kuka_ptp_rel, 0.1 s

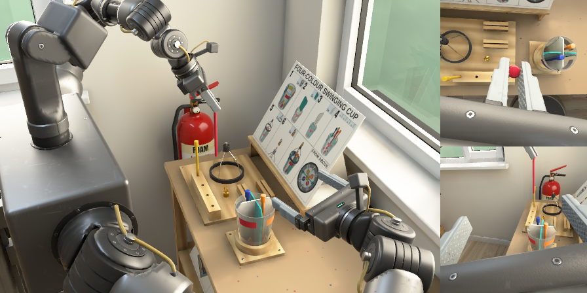R joints 56 51 -43 110 -43 42 -120, 474 -138 367, -14 99 -7, 98 15 14, 110. L joints 130 56 -105 133 -72 2 -30, 491 296 355, 50 -16 -85, -32 -95 -1, 12. Torso joints 826. Base. Camera 0 -780 947, 36 77 -52, 90 -43 -2

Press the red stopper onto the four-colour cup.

R: PTP_REL {A1 -0.08, A2 0.01, A3 -0.06, A4 -0.05, A5 0.01, A6 0.02, A7 -0.15}
L: PTP_REL {A1 -0.72, A2 -3.54, A3 0.18, A4 0.04, A5 0.99, A6 -1.05, A7 2.85}
L: GRIP(0.5)
SET_torso({t1 0.9})
